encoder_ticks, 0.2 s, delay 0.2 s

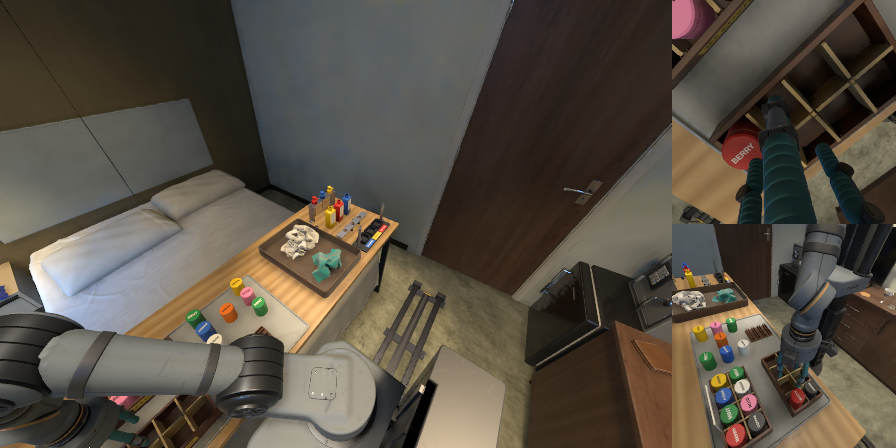R joints -33 -13 48 104 -8 32 38, 457 356 125, 0 0 -100, -1 -100 0, 66. Torso joints 847. Base. Camera -8 101 910, 46 -61 -65, -79 -61 0
1673,1904,2595,3230,1954,2415,2480,66,847,0,0,2048

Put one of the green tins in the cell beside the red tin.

1787,1924,2612,3187,1951,2447,2226,68,847,0,0,2048
